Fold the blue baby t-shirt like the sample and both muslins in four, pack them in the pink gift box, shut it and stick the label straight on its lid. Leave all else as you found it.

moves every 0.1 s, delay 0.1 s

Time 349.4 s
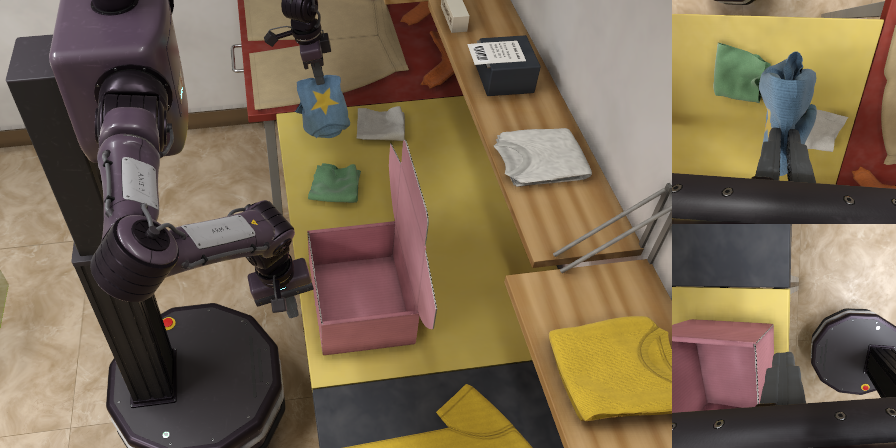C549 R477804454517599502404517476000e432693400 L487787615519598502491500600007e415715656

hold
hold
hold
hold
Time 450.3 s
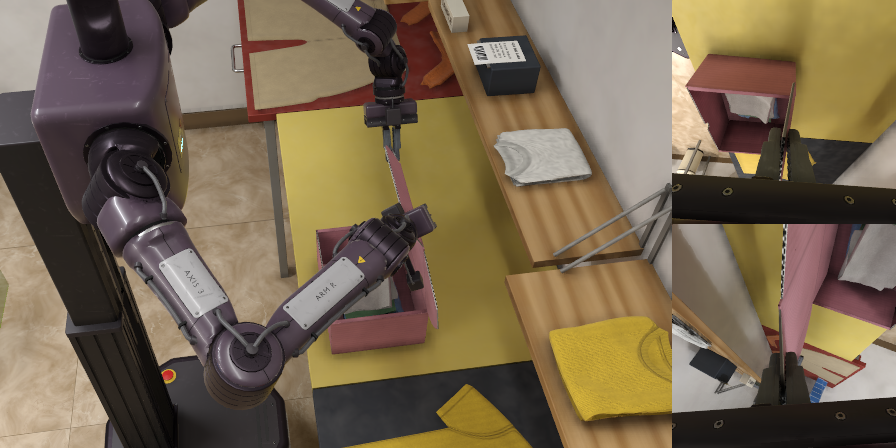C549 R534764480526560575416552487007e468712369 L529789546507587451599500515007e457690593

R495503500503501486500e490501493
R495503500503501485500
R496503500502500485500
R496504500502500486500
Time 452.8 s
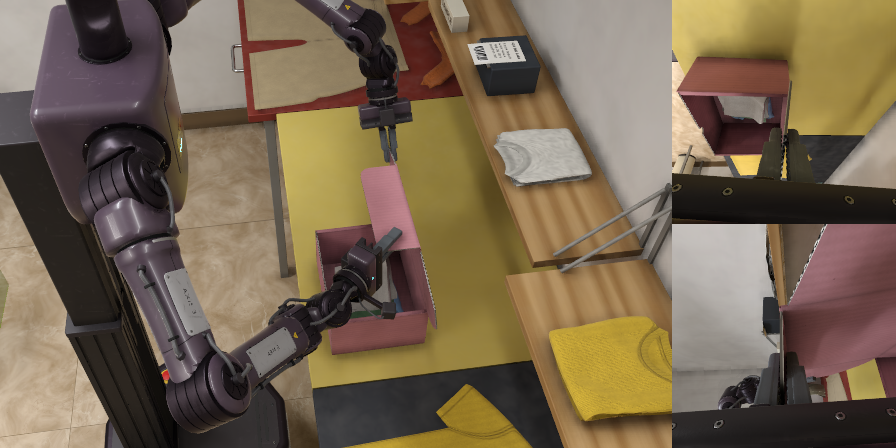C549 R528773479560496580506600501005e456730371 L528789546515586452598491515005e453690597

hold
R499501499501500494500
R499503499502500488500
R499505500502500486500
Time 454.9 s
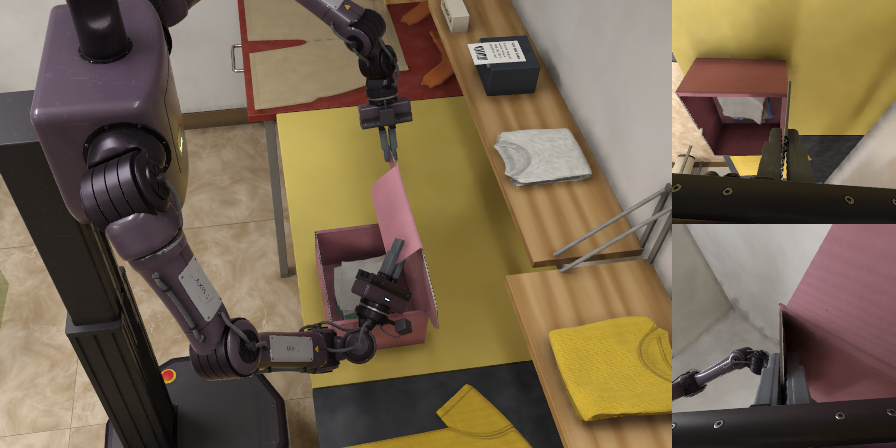C549 R531779480539449577571570510005e455756403 L528789546515586452598491515005e453690597

R499496499499499508514
R498496499498500510500
R496496498498500510521
R495497498499500510500
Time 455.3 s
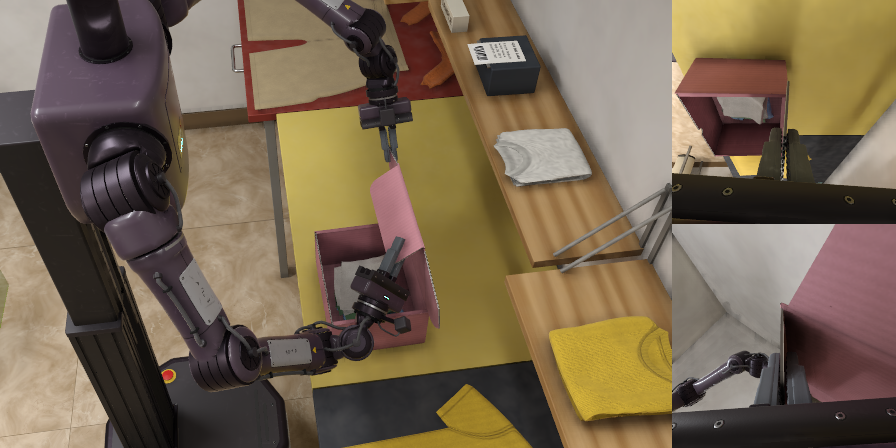C549 R531778480543455578563577509005e456752395 L528789546515586452598491515005e453690597

R495498498499500510515
R495498498499499509500
R495499496499499509500
R494500493498500509500
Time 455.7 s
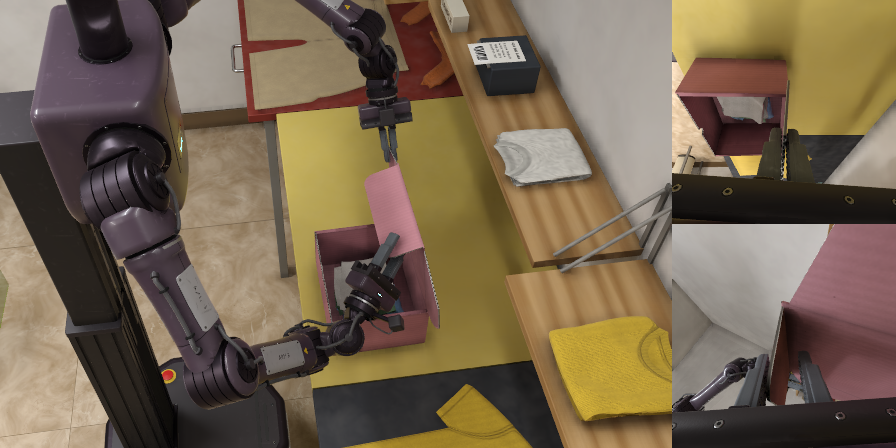C549 R529777479549463579551586508029e456746387 L528789546515586452598491515005e453690597

R492500491498500509503e501486484
R491499490499500509500
R491498489499500508500
R490498489499500508500
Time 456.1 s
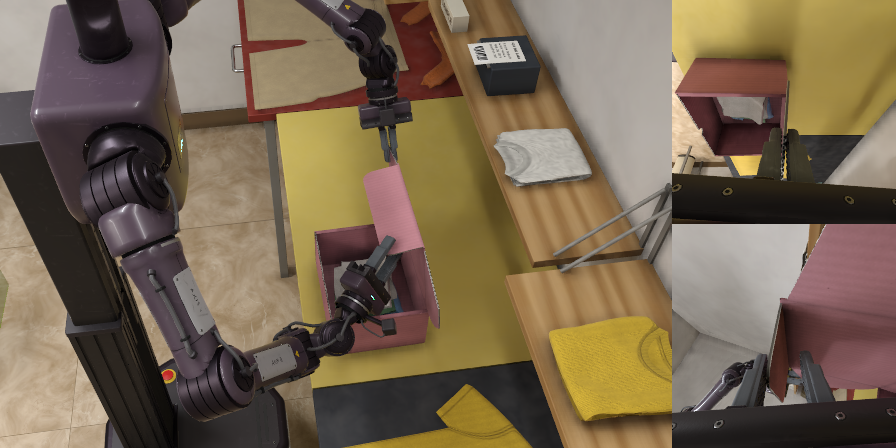C549 R527777476554473579538592506032e455740379 L528789546515586452598491515005e453690597

R490498489499500508500
R489498488499500508500
R489497487499500508500
R488497486499499508500
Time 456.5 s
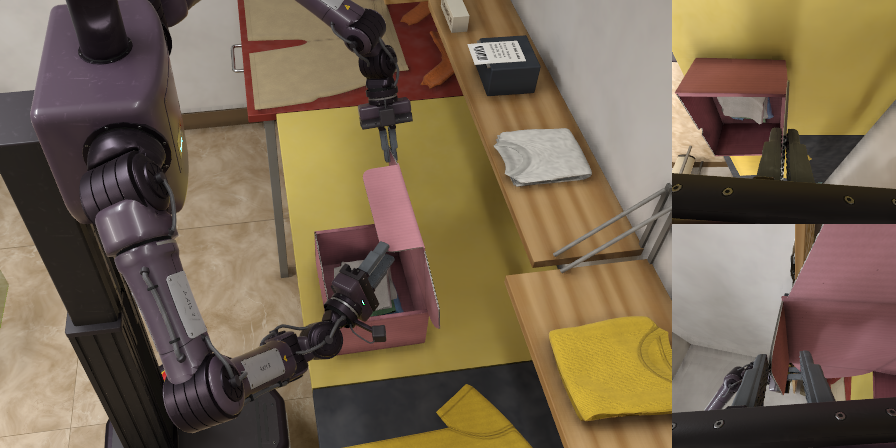C549 R523776471557481580526596504032e452734372 L528789546515586452598491515005e453690597

R487496485499499508500
R486495484499500509500
R487495485499500508500
R492497491
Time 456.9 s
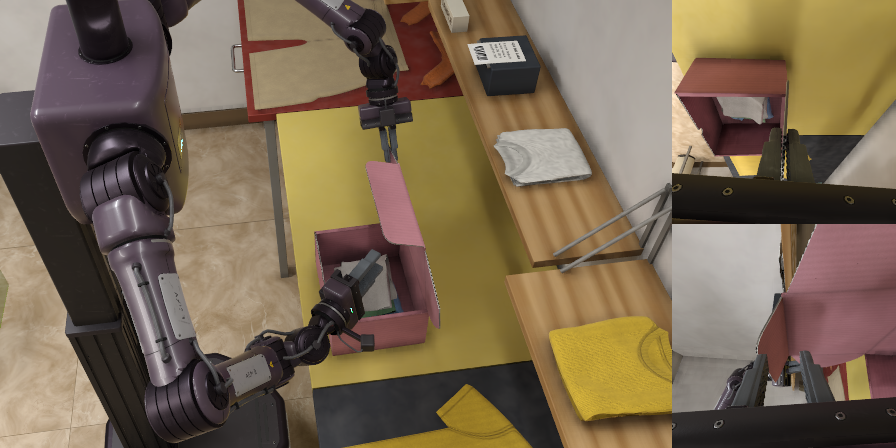C549 R518775464559490580513599502032e449725364 L529789546515586452598491515005e453690597

R497499497500500501500
R499499500
hold
R500499500499500501500
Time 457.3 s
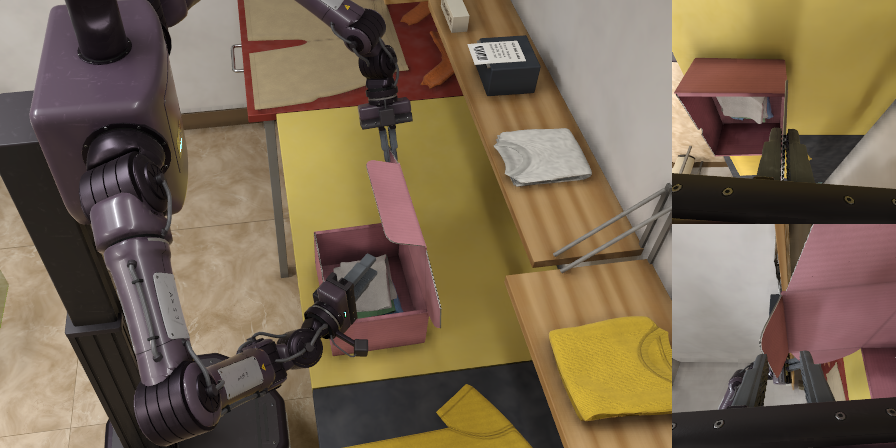C549 R516774462559493580509600502032e448722362 L528789546515586452598491515005e453690597

R503497496498501506500
R508495491497501511500
R510495489496502513500
R510495489496502514500
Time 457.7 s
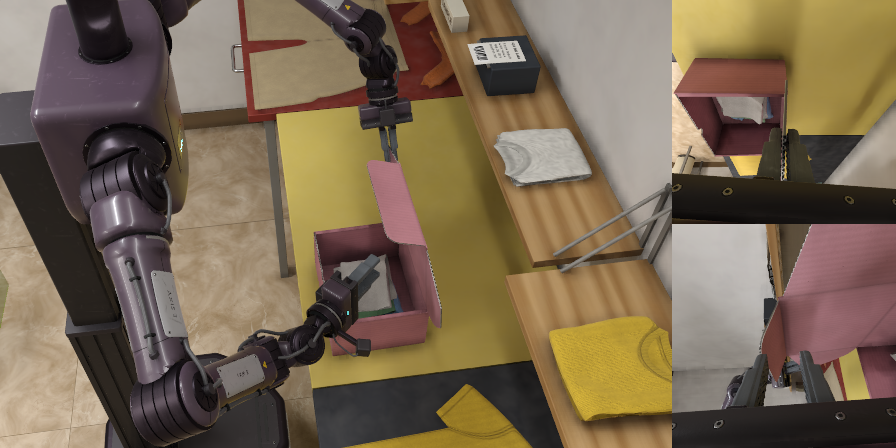C549 R518774460560501580500600499032e447718360 L528789546515586452598491515005e453690597

R510496490496502514500
R510496490496502514500
R510496491496502514500
R510497491496501514500
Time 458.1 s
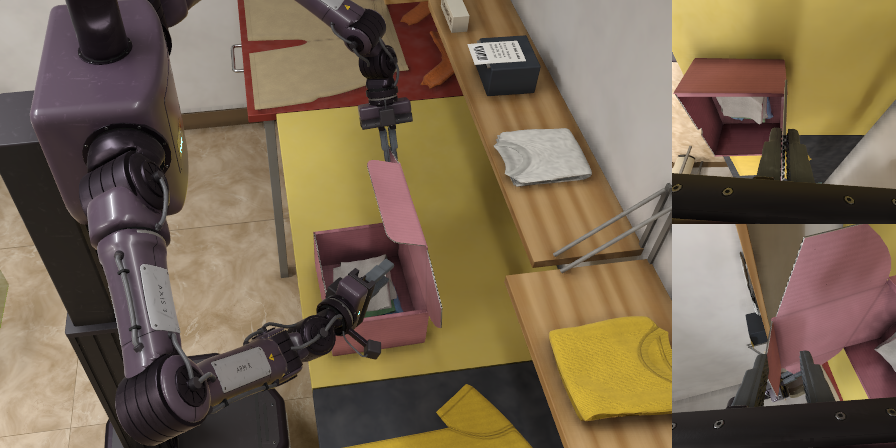C549 R523772455561518577479598494032e446709357 L528789546515586452598491515005e453690597

R509498492496501514500
R509498492496502514500
R509498492496502514500
R509498493496502513500
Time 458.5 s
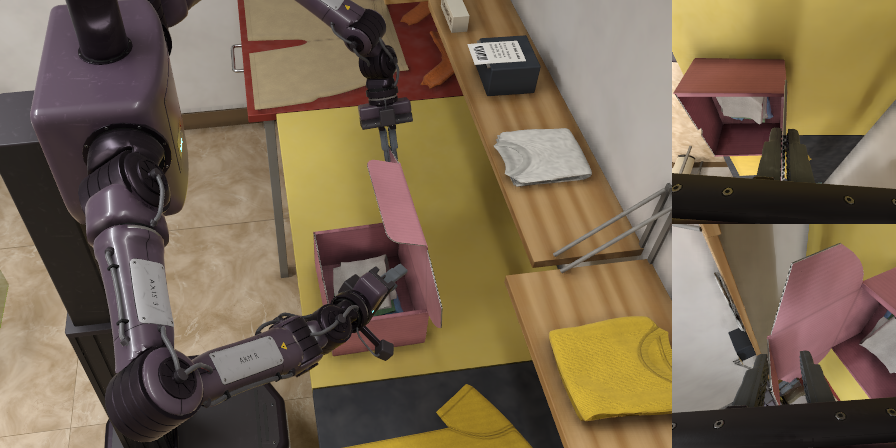C549 R528771452557535574458590489032e445702355 L528789546515586452598491515005e453690597

R508498494496502514500
R508498494496502514500
R508499494496502514500
R508500495496502514500
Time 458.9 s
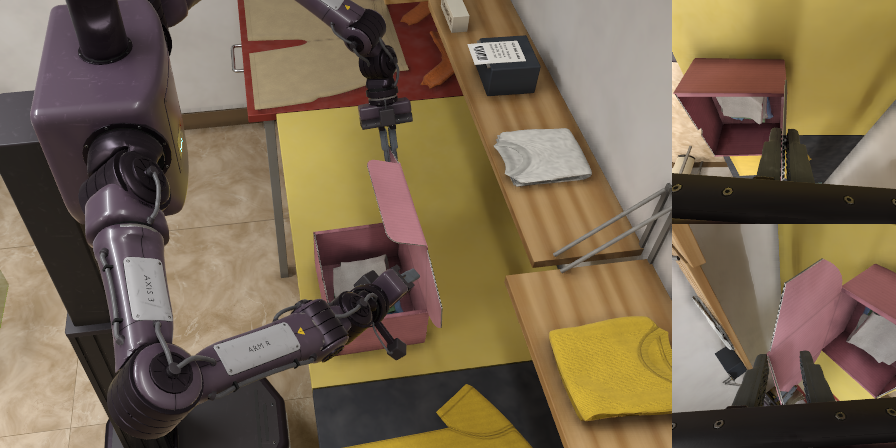C549 R532771449550551570440579486032e446700355 L528789546515586452598491515005e453690597

R508499496496501513500
R508499496496501513500
R507501497496502513500
R507502497496502513500
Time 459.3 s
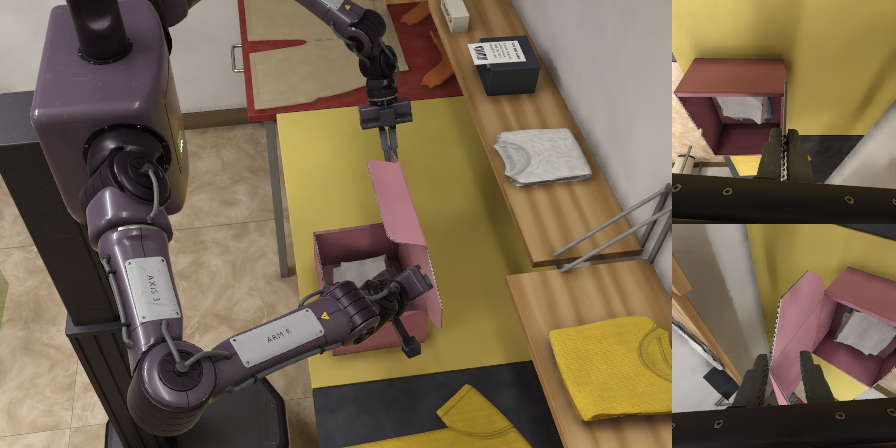C549 R536771447540564566425564483032e450702357 L528789546515586452598491515005e453690597

R507502496496502513500
R507502496496502513500
R506503497496501513500e526504515
R507503498496501513500
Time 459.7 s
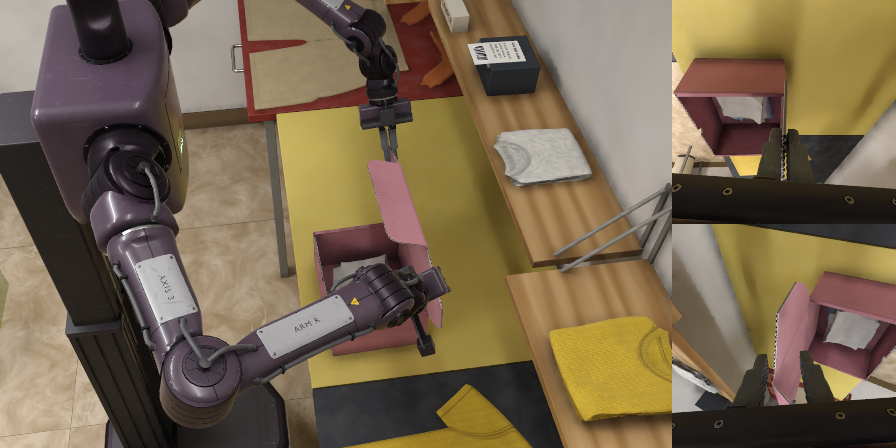C549 R540772445528575560413547483032e458705361 L528789546515586452598491515005e453690597

R507504498496502513500
R506505498496502513500
R506505498496502513500
R506505499496502513500
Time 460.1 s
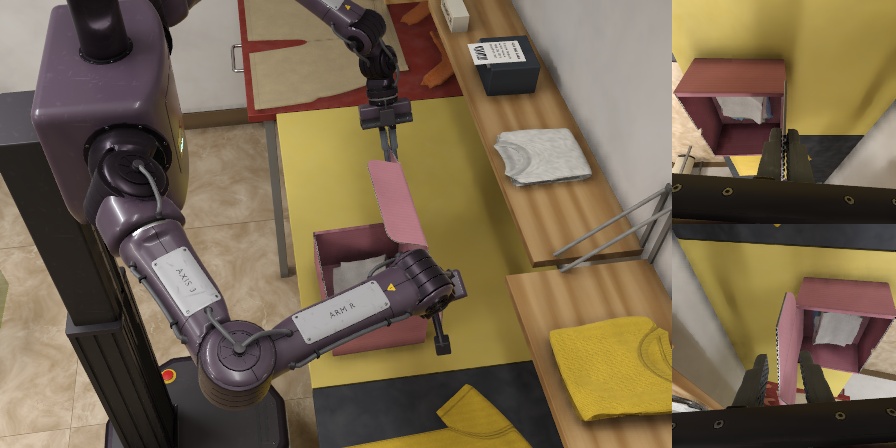C549 R543774444514582556405527483032e469707368 L529789546515586452598491515005e452690597

R505505500496501513500
R505505500496501512500
R502503500498501507500
hold
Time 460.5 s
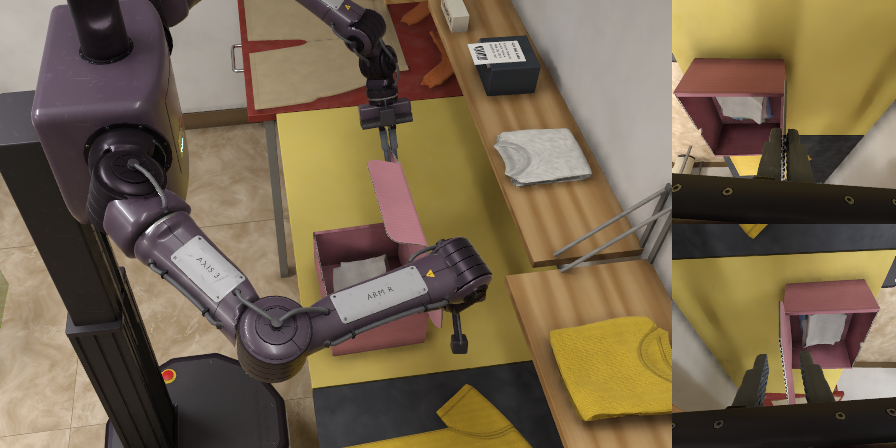C549 R546777443498586551402507484032e480707378 L528789546515586452598491515005e452690597

hold
hold
hold
hold
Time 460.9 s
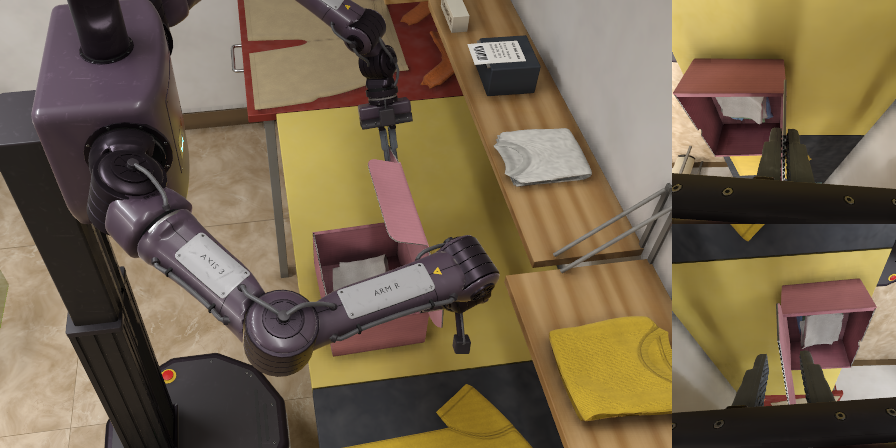C549 R546777443497586550401505485032e480707379 L528789546515586452598491515005e452690597

R499509506500500500497
R499518511500500500494
R498520512
R498516510499500500491
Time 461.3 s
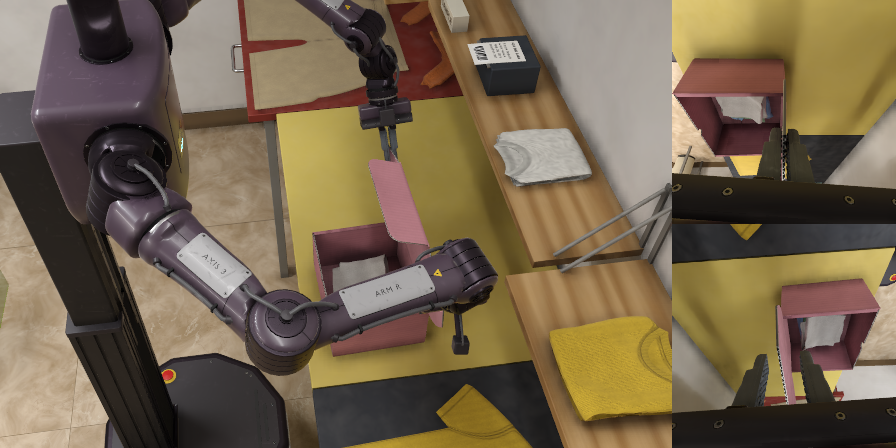C549 R547781446497586550401505485032e481708381 L528789546515586452598491515005e452690597

R497513508
R498510506
R498507504500499499497
R498504503
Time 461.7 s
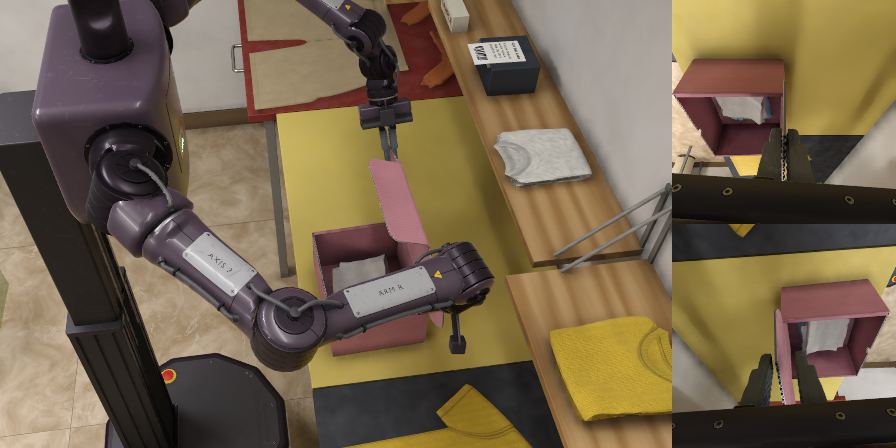C549 R546788449496587550401505485023e482711384 L528789546515586452598491515005e452690597

hold
hold
R499499499500500500488
hold
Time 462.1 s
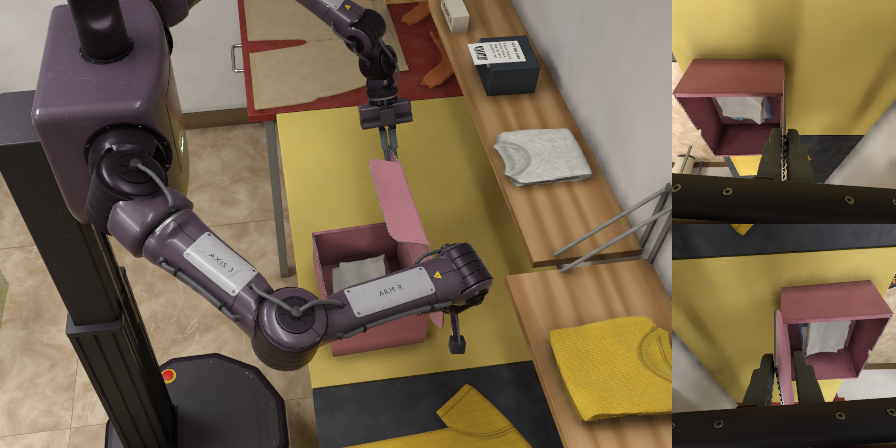C549 R546789450497587550402505484020e483712384 L528789546515586452598491515005e452690597

R498499500
hold
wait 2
R493500500501507500500 L498500500499494499500
R488501500502515500500 L496501499498488499500
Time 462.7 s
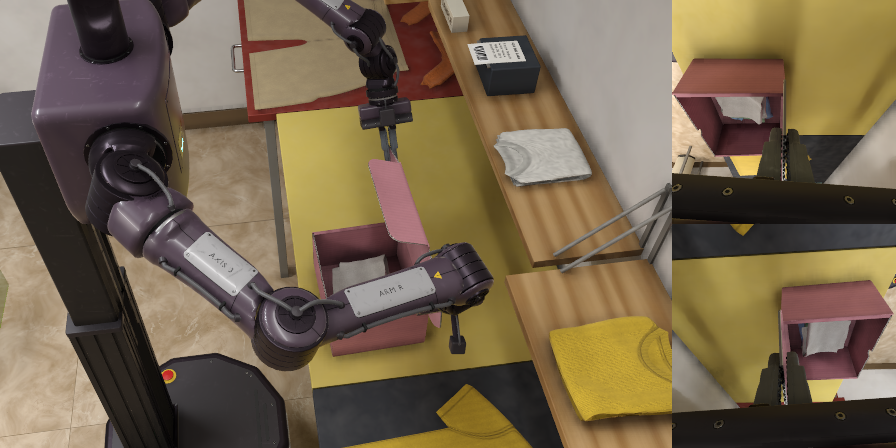C549 R546789450496587550402505484006e483712384 L528789546515586452598491515005e452690597

R486500499502516500500 L492501498498486499500
R487499500502515500500 L490499497498485499500
R488499501502515500500 L490500497498485500500
R489499502502515499497 L492500496498485500500
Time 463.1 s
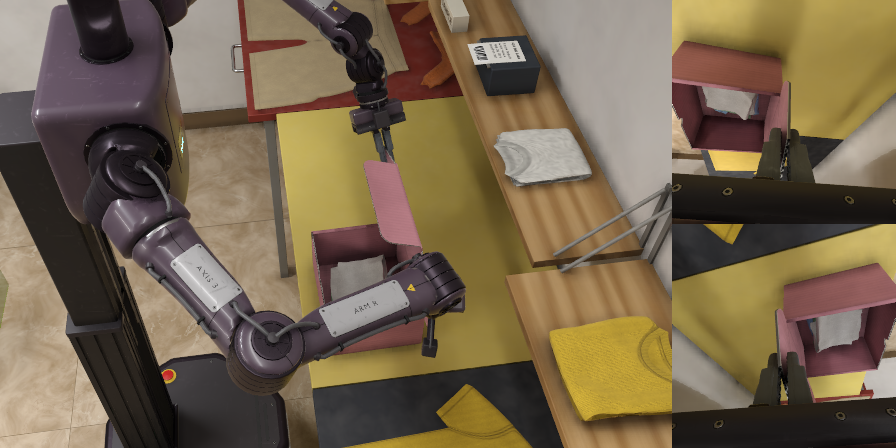C549 R542789450508586551400505506006e474714375 L526789545526585454593490534006e446692602

R490500503502515499500 L492500495498485500500
R489500504502515500500 L492500494498485500500
R489499504502514500508 L492500493498486499500
R489499503502515499500 L491500493498486499500
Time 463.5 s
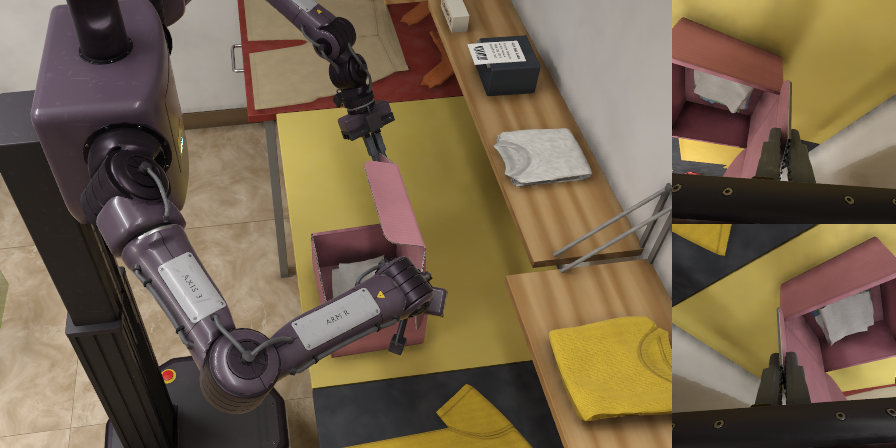C549 R537790451520584550404506529003e467715369 L523790543536584458583492555007e440694605

R489500505502515499500 L491500493498485500500
R489500505502515500500 L492500493498485500500e499502500
R490500505502514500500 L494499492498485499500e499501501
R490501505502514500500 L494499492498485499500e501503499
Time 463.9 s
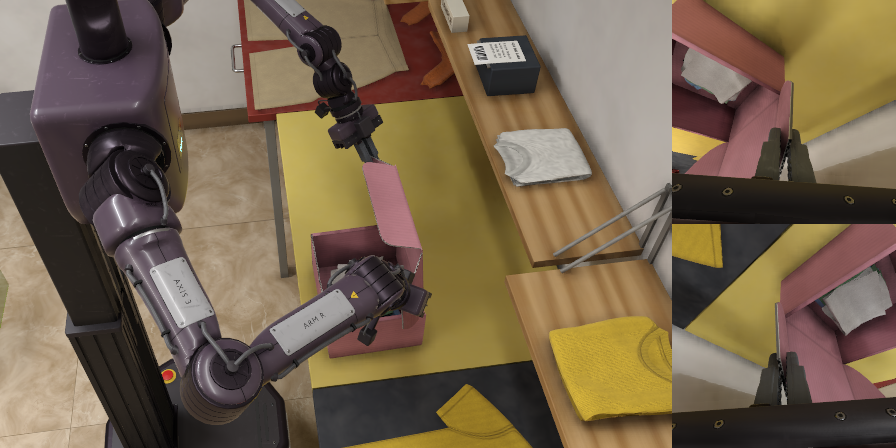C549 R533790452532583546413506550005e462715366 L519790540544583465569494572007e437696606

R490501507502515500500 L494500492499485500500
R490500507502514499500 L495499492499486500500
R493500504501508499500 L496499495499491500500
R497500501 L498499498
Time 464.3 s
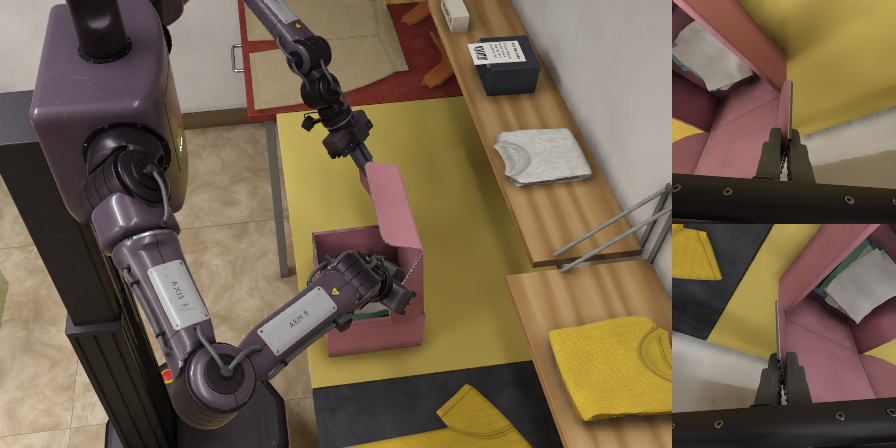C549 R529790455542582540426504567005e459716365 L517790537551582474552495585006e437697606

hold
hold
hold
Le497510500
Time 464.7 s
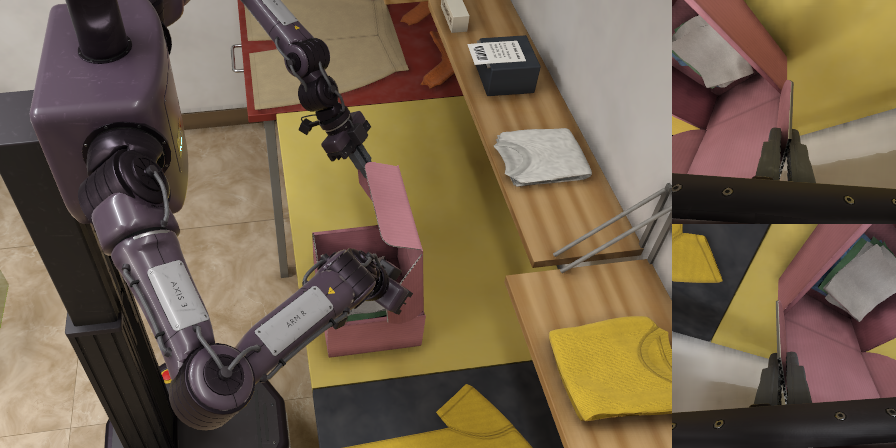C549 R529790455543581539428504569005e459716365 L517790537551582475549496587006e437698606

Re504499501 Le492517501
Le491519501
Le492518500
Le491520499
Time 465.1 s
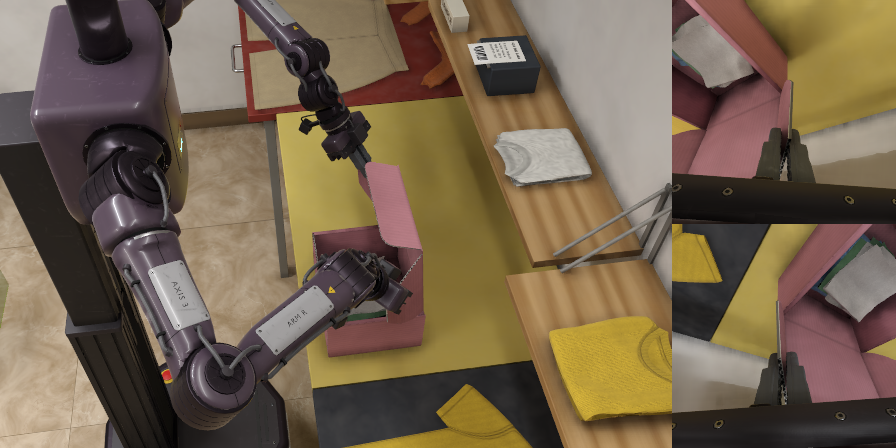C549 R529790455542581540428504569005e459716365 L517790536551582474550496587006e434703607

Le491521498
Le491520498
Le492519497
Le492520496
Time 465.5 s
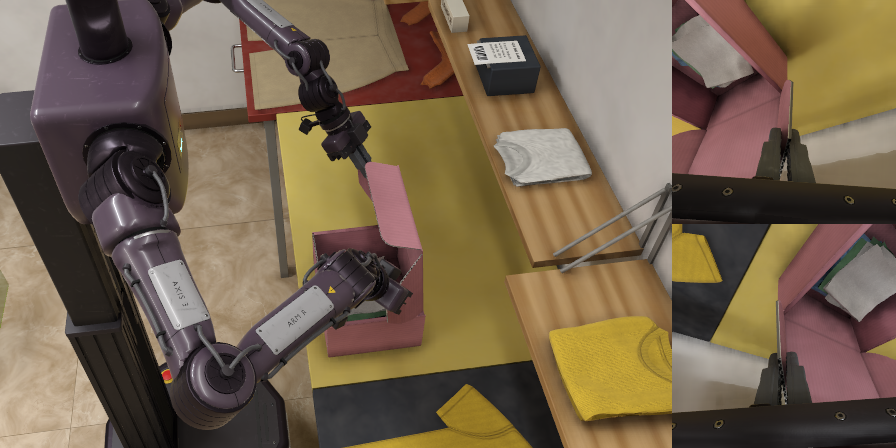C549 R529790455542581539428504569005e459716365 L517790537551582474550496587006e429712606

Le492520495
Le492521494
Le491522493
Le491523491
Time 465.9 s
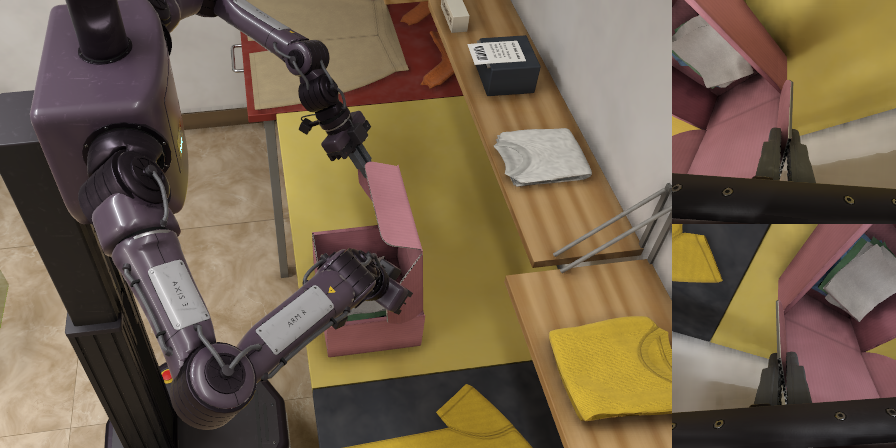C549 R529790455542581539428504569005e459716365 L517790537551582475550496587006e425720604

L499499499e491523490
Le491524488
Le491526486
Le491527484
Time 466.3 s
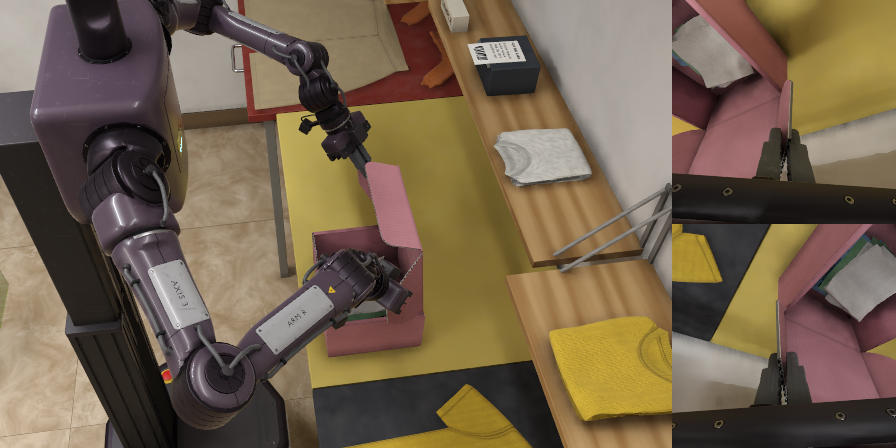C549 R529790455542581539428504569005e459716365 L517790537551582475550496587006e420730600

Le491528481
Le491528478
Le491528475
Le492528472
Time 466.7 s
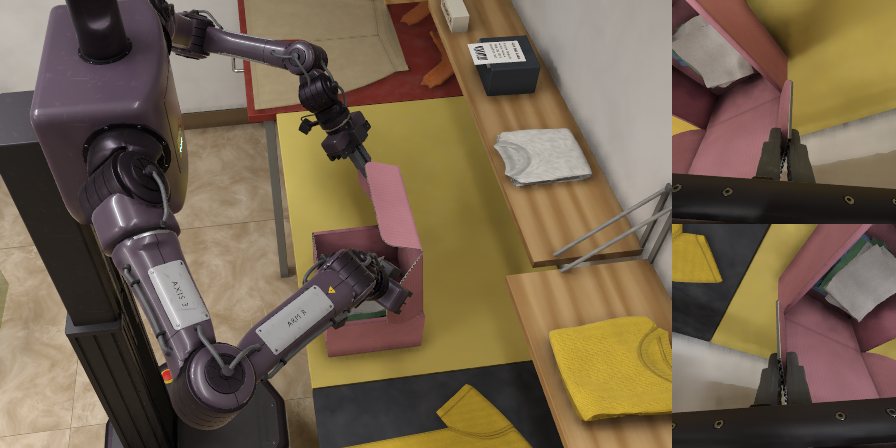C549 R529790455542581539428504569005e459716365 L517790537551582474550496587006e416741593

Le494527470
Le497519478
hold
hold
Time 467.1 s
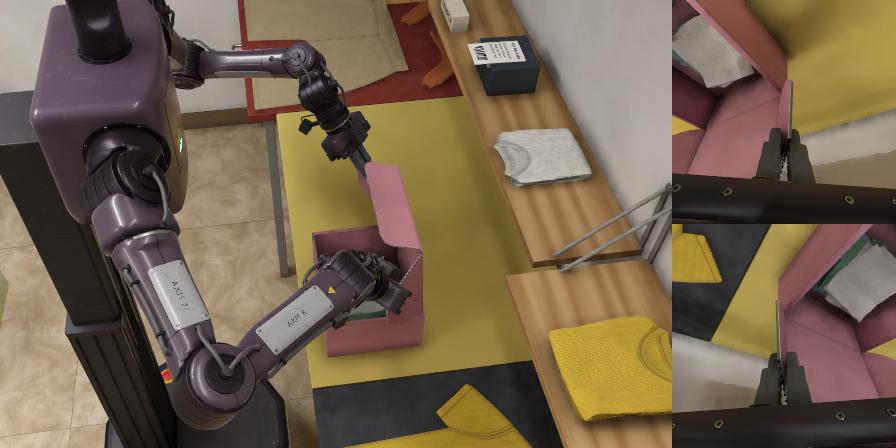C549 R529790455542581539428504569005e459716365 L517790537551582474550496587006e412751582

hold
R496500504502507499500 L498499496499493497500
R493500508503514498500 L496500492498486496500
R490500509503516497500 L493500490497484495500
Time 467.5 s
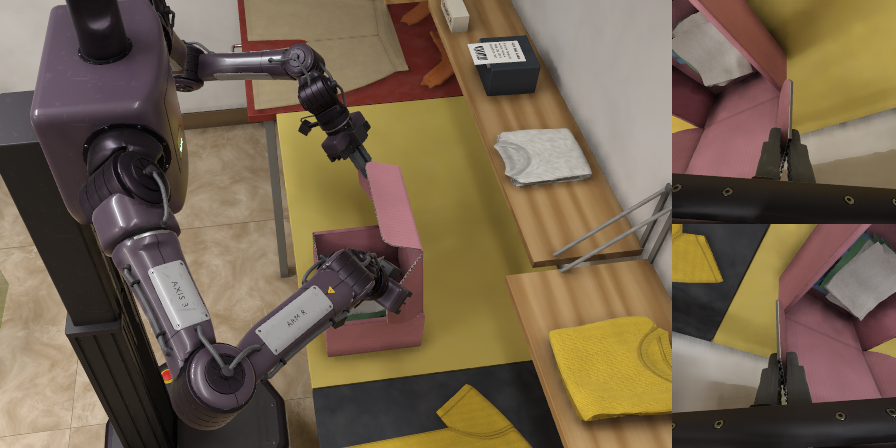C549 R529790456545581539431504572005e459716365 L517790536554581476546496589006e411752581

R491500510503516496500 L494499490497484495500
R493500510504515496500 L496500490498484495500
R494500510504515496500 L497500489498484495500
R494500511503516496500 L498500489498484495500
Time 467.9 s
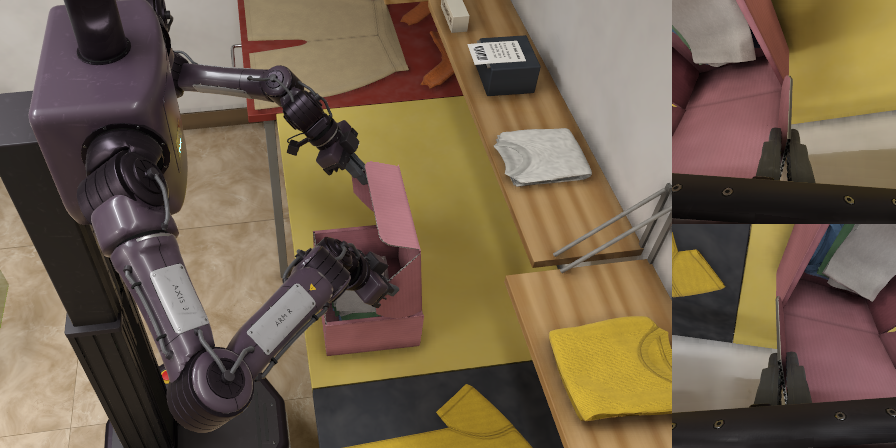C549 R526790459557577531449503586005e458721366 L515790532563576487523497597006e402754578

R494500511503516496500 L498500489498485495500
R495500511503516496500 L498500489499485495500
R496500511502516496500e511514517 L498500489499484495500
R496500512502515496500 L499501490499484496500
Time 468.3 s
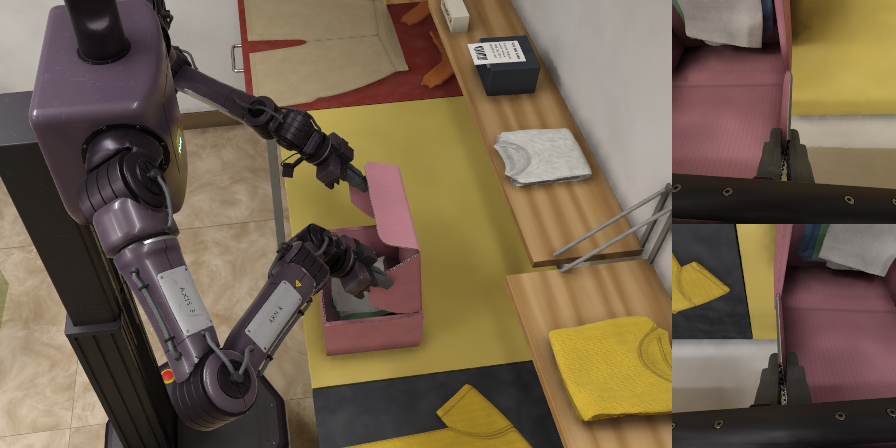C549 R524790464567572519472501596005e459728371 L515790526570572501500499600005e404752581

R497500512502515496500 L500501490500484496500
R497500512502516496500 L501501490500484495500
R498500511502515496500 L501500491501485495500e562494482
R498499507501509497500 L500499495501491497500e543494485
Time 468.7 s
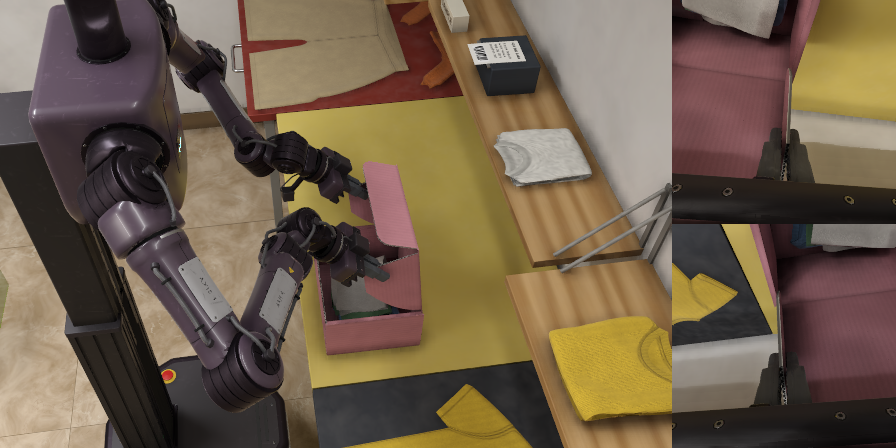C549 R523791468573568504495499600005e469730381 L515791522572567517476501597005e425750580

hold
hold
R497499501
hold
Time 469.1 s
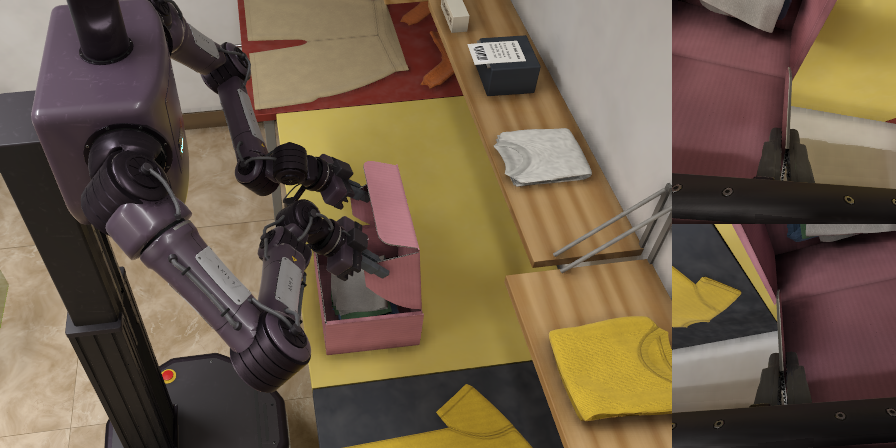C549 R523791470575566499503498600005e475728386 L515791521572565523468501595005e436749576

hold
R499500501500500500497 L500499499500500500497
hold
hold
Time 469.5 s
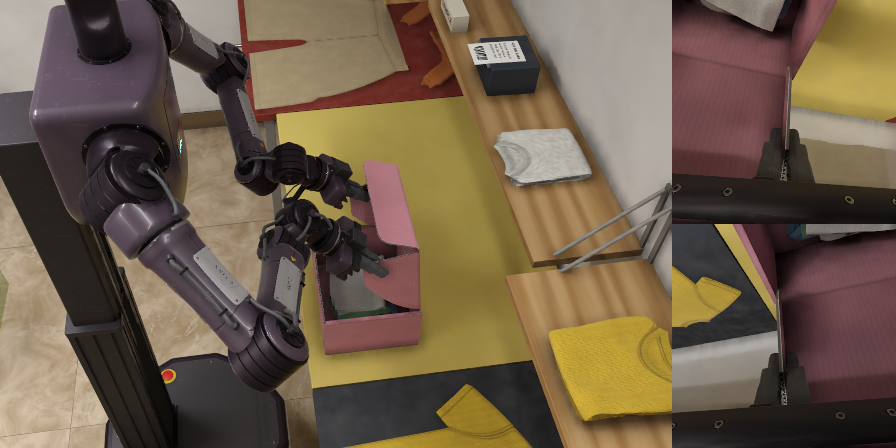C549 R523791470575566499503498600005e475729386 L515791521572565523468501595005e436749576

hold
hold
hold
hold
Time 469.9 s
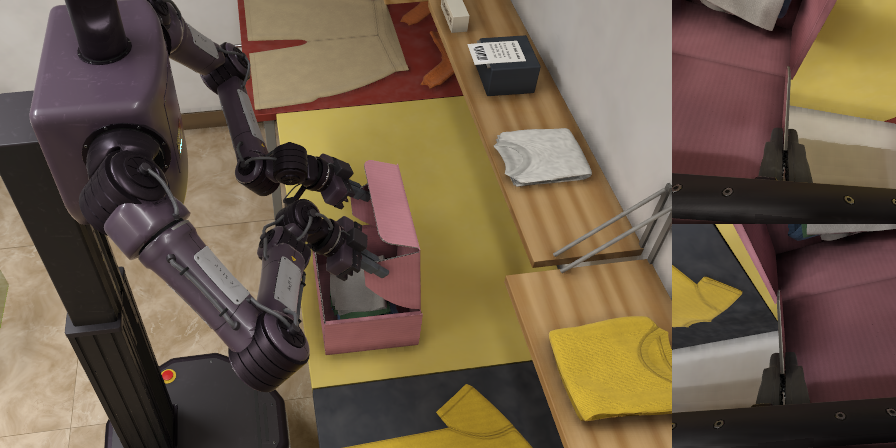C549 R523791470575566498504498600003e475729386 L515791521572565524468501595003e436749576

L498499499500500500507
R498499502500499500507e494510503
Re492514505
Re491515505
